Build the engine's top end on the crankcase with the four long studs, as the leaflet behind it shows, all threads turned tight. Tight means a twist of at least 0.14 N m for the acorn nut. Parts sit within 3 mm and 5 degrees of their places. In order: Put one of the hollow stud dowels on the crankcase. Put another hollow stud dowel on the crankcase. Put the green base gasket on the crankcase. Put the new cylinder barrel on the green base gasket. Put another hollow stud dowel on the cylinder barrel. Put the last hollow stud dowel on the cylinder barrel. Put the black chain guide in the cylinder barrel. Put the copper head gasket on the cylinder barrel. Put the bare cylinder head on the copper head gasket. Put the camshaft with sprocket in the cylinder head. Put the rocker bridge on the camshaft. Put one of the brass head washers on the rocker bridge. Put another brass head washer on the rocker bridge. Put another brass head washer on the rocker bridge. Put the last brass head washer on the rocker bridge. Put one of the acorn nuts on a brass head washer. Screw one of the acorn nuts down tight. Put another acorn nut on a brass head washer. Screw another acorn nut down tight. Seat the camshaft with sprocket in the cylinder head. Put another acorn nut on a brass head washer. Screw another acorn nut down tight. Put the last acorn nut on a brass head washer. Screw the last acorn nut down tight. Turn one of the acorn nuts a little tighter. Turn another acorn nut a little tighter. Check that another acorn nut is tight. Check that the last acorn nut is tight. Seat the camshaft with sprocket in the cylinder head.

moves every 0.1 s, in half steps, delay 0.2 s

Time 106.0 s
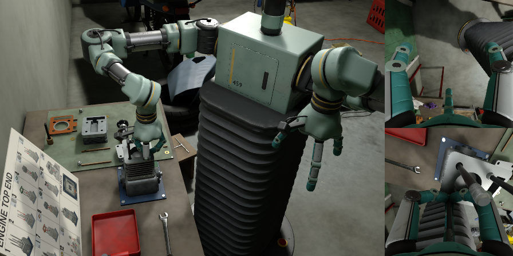C540 R471704463499600501500499600003t500491631i508506631m493505631e428638518 L570647404500600500422500563142t500582647i571459647m429459647e636610395

R495520504
hold
R496520502
R497520501
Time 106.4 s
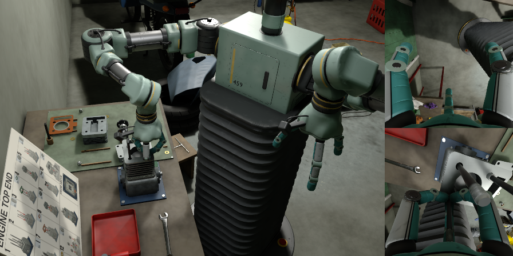C540 R471704463499600501500499600003t500491630i508506631m493505631e428638518 L571646404500600500422500563142t500582647i571459647m429459647e636610395

R499518502
R501518503
R501518505
R500520507
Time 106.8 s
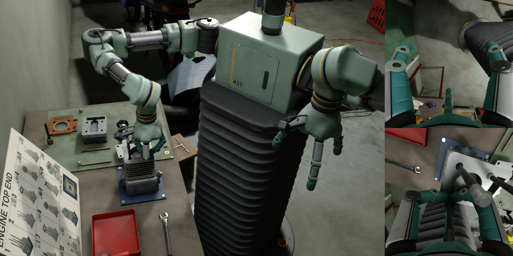C540 R471704463499600501500499600003t500491630i508506631m493505630e428638518 L570646404500600500422500563142t500582647i571459647m429459647e635610395

hold
R499518506
R498518503
hold
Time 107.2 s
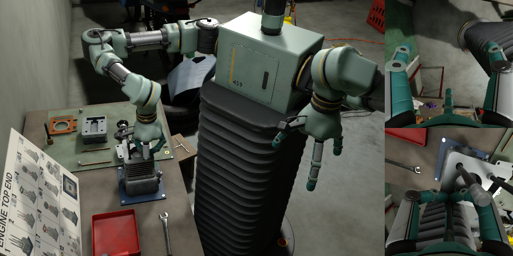C540 R471704463499600501501499600003t500491630i508506631m493505630e428638518 L570647404500600500422500563142t500582647i571459647m429459647e636610395

R498520503
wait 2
R498504503t500507496i491494494m509494494
R498506503t500500501i499500500m501500500
R498502503t500498500i501501500m499501500
R500500504t500497500i502501500m498501500
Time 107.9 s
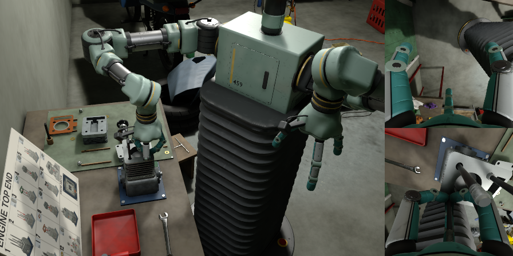C540 R471704463499600501500499600003t500490631i508506631m493505631e428638518 L570647404500600500422500563142t500582647i571459647m429459647e636610395

R500496504t500496500i503502500m497502500
R500492504t500491501i508504501m491505501
R501480503t500489501i510505501m489506501
R501462503498500499500t500492502i508504502m491504502
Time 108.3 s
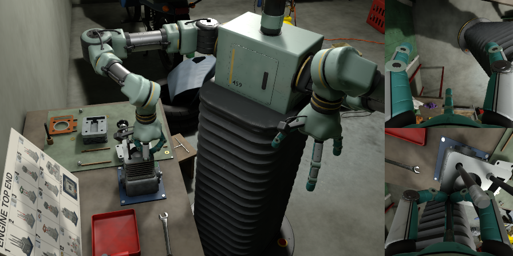C540 R471704463500600502500498600007t500488631i509507631m491506630e428638518 L570647404500600500422500563142t500582647i571459647m429459647e636610395

R502428501t500496501
R496400502497502501500i502501501
R476388513497506501500
R448400529497514501500i501500500
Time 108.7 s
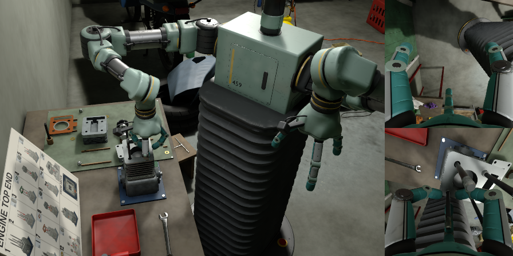C540 R470698463500600501501499600028t500478632i518511632m481511632e428634519 L570646404500600500422500563142t500582647i571459647m429459647e636610395

R413432548498528499500
R388468563500542500500
R373496573501554498500
R370508574500562500500
